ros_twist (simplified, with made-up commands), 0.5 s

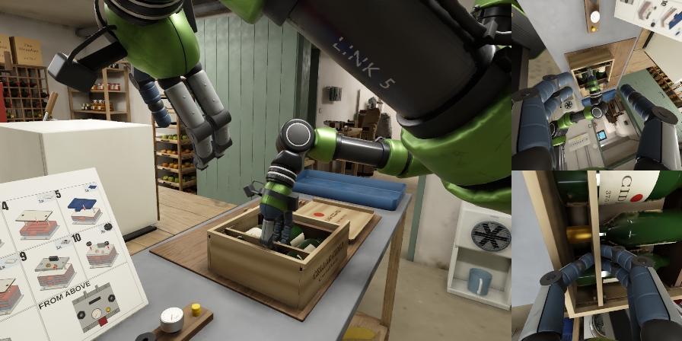R 505 -163 98, -1 -15 -99, -47 -87 14, 3, tips 0 -10 145, 12 10 146, -12 9 146. L 615 117 371, -3 -60 -80, 76 -53 38, 70, tips 0 44 145, 12 -43 147, -12 -43 147. Base. Camera 509 452 408, 7 -97 -23, -100 -7 2

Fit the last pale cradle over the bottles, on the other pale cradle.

right_twist: {linear: {x: -0.001, y: -0.004, z: -0.025}, angular: {x: 0.27, y: -0.17, z: 0.02}}
right_gripper: {position: 0.000}
right_thumb: {thumb_x: 0.000, thumb_y: -0.013, thumb_z: 0.005}
right_index: {index_x: 0.000, index_y: 0.011, index_z: 0.005}
right_middle: {middle_x: 0.000, middle_y: 0.011, middle_z: 0.004}
left_twist: {linear: {x: -0.001, y: -0.001, z: 0.000}, angular: {x: 0.00, y: 0.00, z: 0.00}}
left_gripper: {position: 0.070}
left_thumb: {thumb_x: 0.000, thumb_y: 0.000, thumb_z: 0.000}
left_index: {index_x: 0.000, index_y: 0.000, index_z: 0.000}
left_middle: {middle_x: 0.000, middle_y: 0.000, middle_z: 0.000}
cmd_vel: {linear: {x: 0.000, y: 0.000}, angular: {z: 0.000}}
